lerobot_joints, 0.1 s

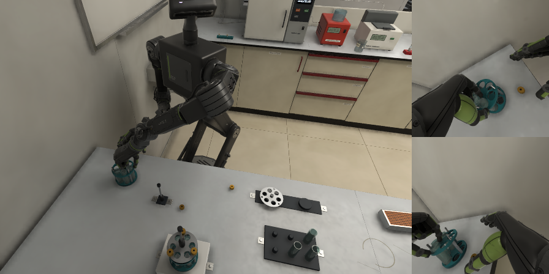R joints -5 9 -53 115 -68 -65 137, 414 -6 56, 79 48 -37, 56 -81 16, 96, tips 15 -12 123, 21 106 124, 4 106 125, -13 107 122, -28 104 102. L joints -66 147 43 108 64 -22 50, 494 103 87, 2 1 -100, -73 68 -1, 17, tips 15 -24 124, 16 -68 126, 7 -44 66, -10 -41 59, -21 -40 53. Torso joints 451. Base. Camera 726 740 824, -54 -49 -69, -68 73 1
{"right_j1.pos": -4.7, "right_j2.pos": 9.0, "right_j3.pos": -53.1, "right_j4.pos": 115.0, "right_j5.pos": -67.6, "right_j6.pos": -65.3, "right_j7.pos": 136.6, "right_grip.pos": 100, "right_thumb_x.pos": 15.0, "right_thumb_y.pos": -12.0, "right_thumb_z.pos": 123.1, "right_index_x.pos": 21.1, "right_index_y.pos": 105.7, "right_index_z.pos": 124.2, "right_middle_x.pos": 4.0, "right_middle_y.pos": 106.3, "right_middle_z.pos": 125.3, "right_ring_x.pos": -12.5, "right_ring_y.pos": 106.7, "right_ring_z.pos": 121.6, "right_little_x.pos": -28.1, "right_little_y.pos": 104.4, "right_little_z.pos": 102.2, "left_j1.pos": -66.4, "left_j2.pos": 146.6, "left_j3.pos": 42.8, "left_j4.pos": 107.9, "left_j5.pos": 64.4, "left_j6.pos": -21.5, "left_j7.pos": 49.8, "left_grip.pos": 17, "left_thumb_x.pos": 15.3, "left_thumb_y.pos": -24.2, "left_thumb_z.pos": 124.3, "left_index_x.pos": 15.6, "left_index_y.pos": -67.7, "left_index_z.pos": 125.9, "left_middle_x.pos": 6.6, "left_middle_y.pos": -43.7, "left_middle_z.pos": 66.5, "left_ring_x.pos": -9.7, "left_ring_y.pos": -41.4, "left_ring_z.pos": 59.3, "left_little_x.pos": -21.3, "left_little_y.pos": -40.3, "left_little_z.pos": 53.4, "t1.pos": 451.0, "forward.pos": 0.0, "left.pos": 0.0, "turn_left.pos": 0.0}

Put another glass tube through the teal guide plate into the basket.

{"right_j1.pos": -4.7, "right_j2.pos": 9.0, "right_j3.pos": -53.1, "right_j4.pos": 114.9, "right_j5.pos": -67.6, "right_j6.pos": -65.3, "right_j7.pos": 136.6, "right_grip.pos": 100, "right_thumb_x.pos": 14.9, "right_thumb_y.pos": -12.0, "right_thumb_z.pos": 123.1, "right_index_x.pos": 21.1, "right_index_y.pos": 105.6, "right_index_z.pos": 124.3, "right_middle_x.pos": 3.9, "right_middle_y.pos": 106.3, "right_middle_z.pos": 125.3, "right_ring_x.pos": -12.6, "right_ring_y.pos": 106.7, "right_ring_z.pos": 121.6, "right_little_x.pos": -28.2, "right_little_y.pos": 104.3, "right_little_z.pos": 102.2, "left_j1.pos": -66.4, "left_j2.pos": 146.6, "left_j3.pos": 42.8, "left_j4.pos": 107.9, "left_j5.pos": 64.4, "left_j6.pos": -21.5, "left_j7.pos": 49.9, "left_grip.pos": 23, "left_thumb_x.pos": 15.3, "left_thumb_y.pos": -22.1, "left_thumb_z.pos": 124.3, "left_index_x.pos": 15.6, "left_index_y.pos": -71.7, "left_index_z.pos": 124.9, "left_middle_x.pos": 6.6, "left_middle_y.pos": -44.7, "left_middle_z.pos": 70.5, "left_ring_x.pos": -9.7, "left_ring_y.pos": -39.5, "left_ring_z.pos": 61.9, "left_little_x.pos": -21.2, "left_little_y.pos": -40.4, "left_little_z.pos": 55.0, "t1.pos": 451.1, "forward.pos": -0.1, "left.pos": 0.1, "turn_left.pos": 0.0}
